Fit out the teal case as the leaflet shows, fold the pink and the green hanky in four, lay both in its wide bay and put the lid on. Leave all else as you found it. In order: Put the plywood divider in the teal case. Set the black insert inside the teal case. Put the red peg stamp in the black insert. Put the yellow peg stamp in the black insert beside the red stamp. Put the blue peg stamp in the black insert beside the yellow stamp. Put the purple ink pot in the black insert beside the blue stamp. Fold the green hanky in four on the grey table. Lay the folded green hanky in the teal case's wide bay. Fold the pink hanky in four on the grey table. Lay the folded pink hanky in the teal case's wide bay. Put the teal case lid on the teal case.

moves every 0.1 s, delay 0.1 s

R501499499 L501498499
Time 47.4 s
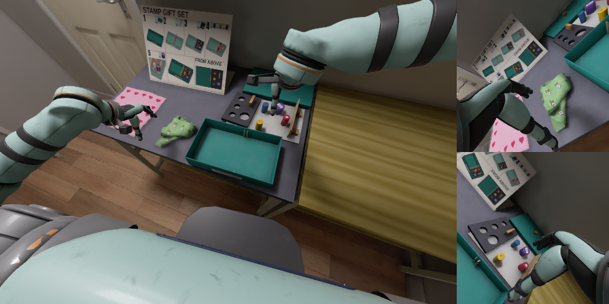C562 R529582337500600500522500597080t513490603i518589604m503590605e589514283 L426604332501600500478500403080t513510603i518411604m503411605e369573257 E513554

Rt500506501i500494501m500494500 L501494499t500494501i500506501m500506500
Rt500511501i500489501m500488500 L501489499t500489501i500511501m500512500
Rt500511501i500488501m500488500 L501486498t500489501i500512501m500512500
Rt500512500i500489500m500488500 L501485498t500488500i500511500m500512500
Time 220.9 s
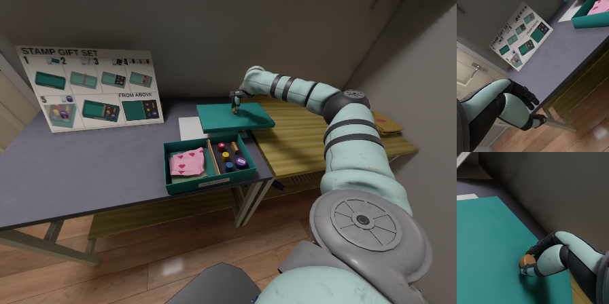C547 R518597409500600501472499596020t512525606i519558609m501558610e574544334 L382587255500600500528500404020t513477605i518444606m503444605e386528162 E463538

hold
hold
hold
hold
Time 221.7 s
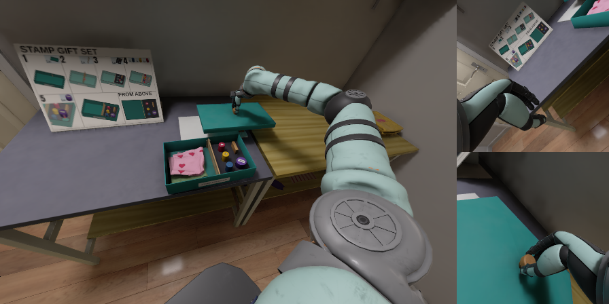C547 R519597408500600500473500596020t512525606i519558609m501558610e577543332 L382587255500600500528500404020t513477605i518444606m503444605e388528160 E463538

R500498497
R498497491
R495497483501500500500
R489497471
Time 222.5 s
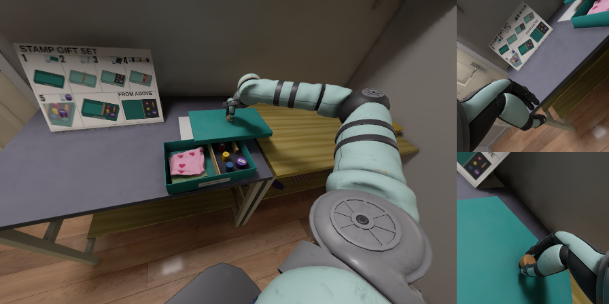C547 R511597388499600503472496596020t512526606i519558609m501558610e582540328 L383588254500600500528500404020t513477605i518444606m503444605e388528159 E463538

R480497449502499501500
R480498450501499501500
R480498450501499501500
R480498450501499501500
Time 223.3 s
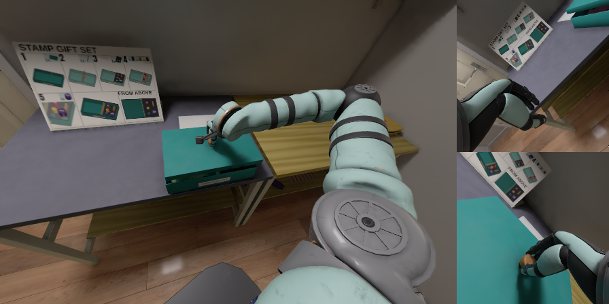C547 R495596348496600509470490595020t512526606i519558609m501558610e578539330 L383587254500600500528499404020t513477605i518444606m503444605e388528159 E463538

R498498494
hold
hold
hold
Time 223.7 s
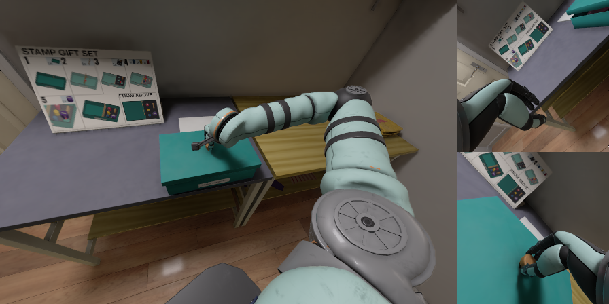C547 R493597347496599509470490595020t512526606i519558609m501558610e575541332 L382588255500600500528500404020t513477605i518444606m503444605e387528160 E463538

hold
R501501498501500500500
R502504498502500501500
R502507498503500501500
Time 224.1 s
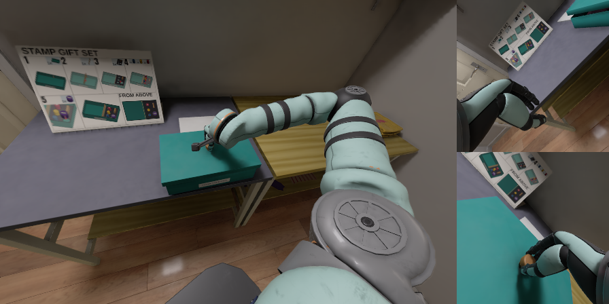C547 R493598346496599510470489595020t512526606i519558609m501558610e575541332 L382588255500600500528500404020t513477605i518444606m503444605e387528160 E463538

R502508498
R501507500501500500500
R500505502
R499502503
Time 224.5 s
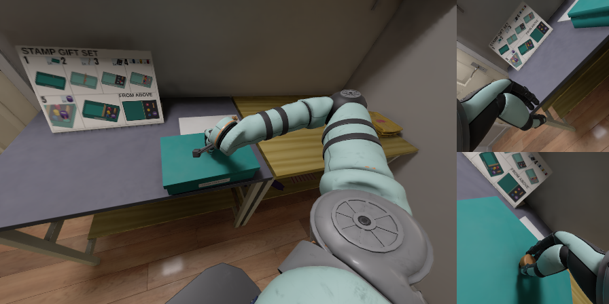C547 R494602347496599513470487594020t512526606i519558609m501558610e575543333 L382588255500600500528500404020t513477605i518444606m503444605e387528160 E463538

R499501503498500500500
R500502503496500499500
R500504502496500499500
R500506500497500499500
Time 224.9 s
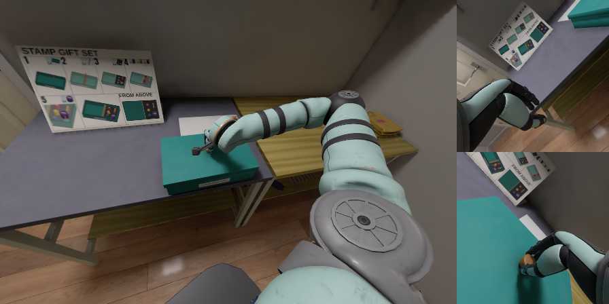C547 R493604348496600509470490595020t512526606i519558609m501558610e574544333 L382588255500600500528500404020t513477605i518444606m503444605e387528160 E463538

R501507500
R501505499499500500500
R501503499
hold
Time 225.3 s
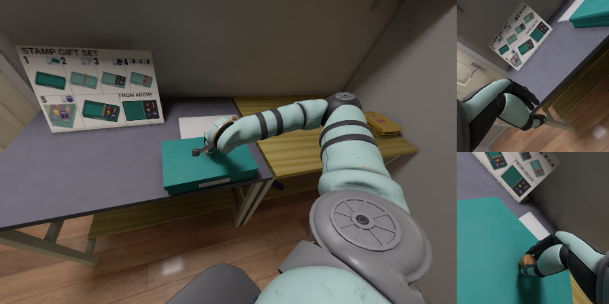C547 R493607348497600506470493595020t512526606i519558609m501558610e574546333 L382588255500600500528500404020t513477605i518444606m503444605e387528160 E463538

hold
hold
Rt498505498i499491498m502488496
Rt499502500i500497500m501496499
Rt500501500i500501500m500501500
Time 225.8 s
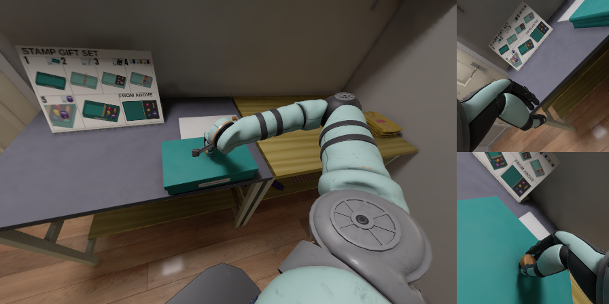C547 R493607348497600506470493595021t512525607i519558608m501558610e574546333 L382588255500600500528500404020t513477605i518444606m503444605e387528160 E463538

Rt500501500i500503500m499502500
Rt500500499i500503500m500503500
Ri500506500m500503500
Rt500497499i499506498m501504499
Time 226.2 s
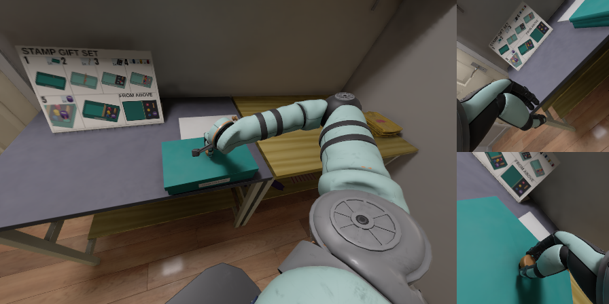C547 R493607348497600506470493595024t512522607i518559609m501560610e574546333 L382588255500600500528500404020t513477605i518444606m503444605e387528160 E463538

Rt501494498i499508496m501504497
Rt501491498m502506496
Ri500504498m501504497
Rt500496500i500501500m501501499
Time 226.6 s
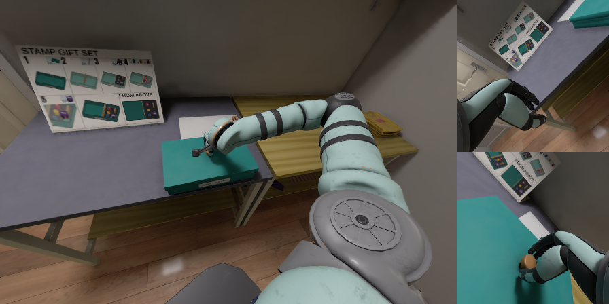C547 R493607348497600506470493595035t513517605i517565605m502564607e574546333 L382588255500600500528500404020t513477605i518444606m503444605e387528160 E463538

Rt500499500i500499500
Ri500498500
R501495499
R502490500
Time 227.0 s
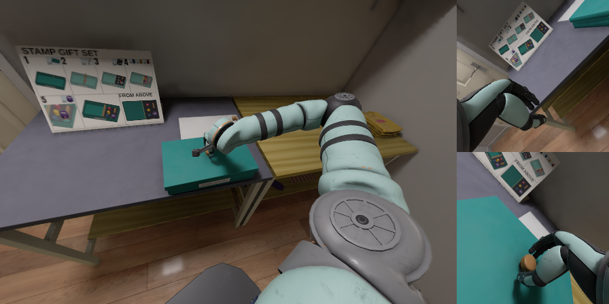C547 R493607348497600506470493595039t513514604i517565605m503565606e574546333 L382588255500600500528500404020t513477605i518444606m503444605e387528160 E463538

R505483501
R509477503
R517473506
R524472510
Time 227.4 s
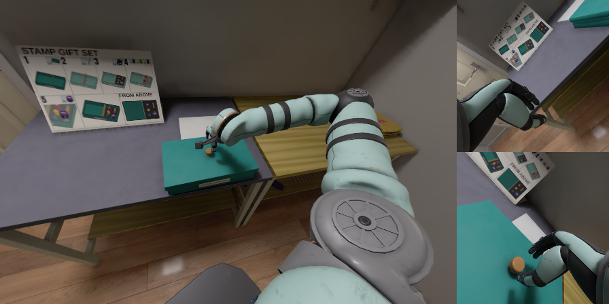C547 R496599349497600506470493595039t513514604i517565605m503565606e577542331 L382588255500600500528500404020t513477605i518444606m503444605e388528160 E463538

R529473512
R532474513
R531476513
R527479511
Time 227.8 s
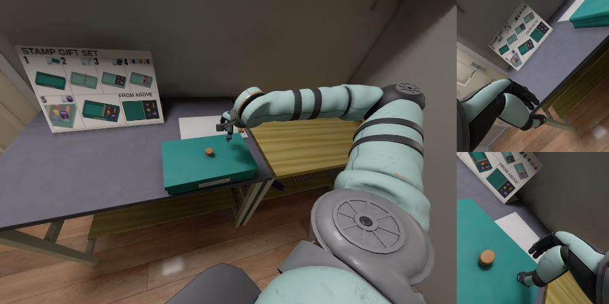C547 R509588355497600506470493595039t513514604i517565605m503565606e589533322 L382588255500600500528500404020t513477605i518444606m503444605e387528160 E463538

R520484508
R513489505
R506494502
hold
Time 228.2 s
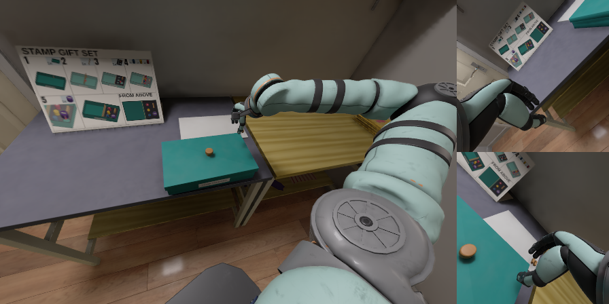C547 R516582358497600506470493595039t513514604i517565605m503565606e597529315 L382588255500600500528500404020t513477605i518444606m503444605e387528160 E463538

hold
hold
R501499499
hold
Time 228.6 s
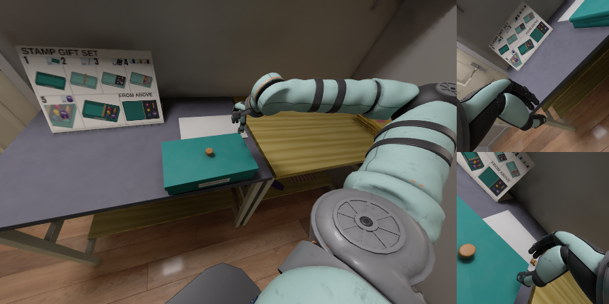C547 R516582358497600506470493595039t513514604i517565605m503565606e597529315 L382588255500600500528500404020t513477605i518444606m503444605e387528160 E463538

hold
hold
hold
hold
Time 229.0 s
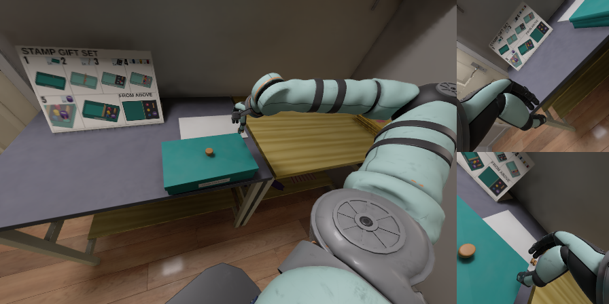C547 R516582359497600506470493595039t513514604i517565605m503565606e597529315 L382588255500600500528500404020t513477605i518444606m503444605e387528160 E463538

done
